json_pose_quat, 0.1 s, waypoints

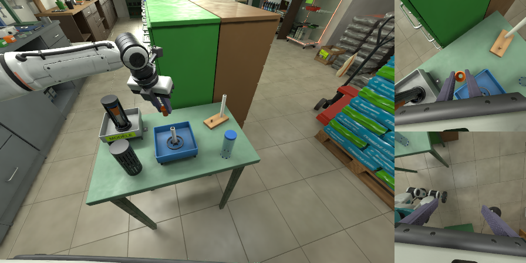R 251 -435 1111, 0 0 -100, 0 -100 0, 128. L 592 151 982, 34 -7 -94, -19 -98 0, 29. Base. Camera 149 3 1346, 67 3 -74, 4 -100 0
{"right": {"position": [0.251, -0.435, 1.111], "rotation": [0.000, -1.000, 0.000, 0.000], "gripper": 0.128}, "left": {"position": [0.592, 0.151, 0.982], "rotation": [0.019, 0.979, -0.094, 0.178], "gripper": 0.029}, "base": [0.000, 0.000, 0.000]}

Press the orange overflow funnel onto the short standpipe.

{"left": {"position": [0.519, 0.117, 1.025], "rotation": [0.020, 0.980, -0.098, 0.175], "gripper": 0.019}}
